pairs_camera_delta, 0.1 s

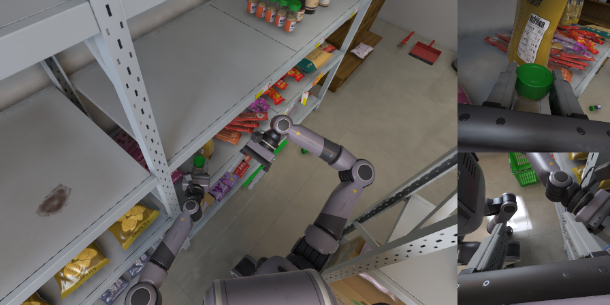R 42 79 839, -59 80 10, -74 -59 33, 75. L -113 36 1010, 4 -76 64, 100 6 1, 44. Camera 1023, 6 -53 -84

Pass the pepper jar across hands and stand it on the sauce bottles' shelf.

R: position x=+0 y=+0 z=+0 | L: position x=+4 y=+6 z=-10 rotation rx=-0.1 ry=+1.1 rz=+1.7 grip=-10
